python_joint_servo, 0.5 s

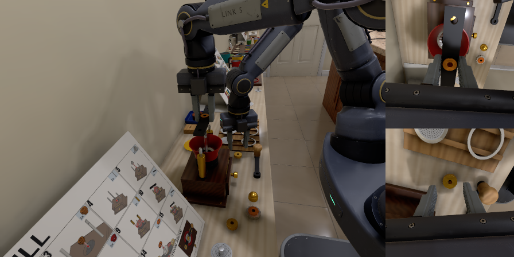R joints -32 38 -18 105 -12 45 95, 437 -95 853, 0 0 -100, -94 -35 0, 42. L joints -28 38 -1 69 -17 83 -59, 513 41 1030, 0 0 -100, -100 -1 0, 26. Torso joints 460. Base. Camera 394 531 1285, 26 -83 -50, -96 -25 -9
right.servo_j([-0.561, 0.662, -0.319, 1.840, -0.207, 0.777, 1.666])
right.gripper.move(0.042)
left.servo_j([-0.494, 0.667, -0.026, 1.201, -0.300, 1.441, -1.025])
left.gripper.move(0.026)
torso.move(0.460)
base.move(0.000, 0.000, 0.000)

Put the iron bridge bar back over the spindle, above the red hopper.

right.servo_j([-0.561, 0.662, -0.318, 1.840, -0.207, 0.778, 1.666])
left.servo_j([-0.489, 0.681, -0.026, 1.209, -0.302, 1.415, -1.024])
left.gripper.move(0.015)
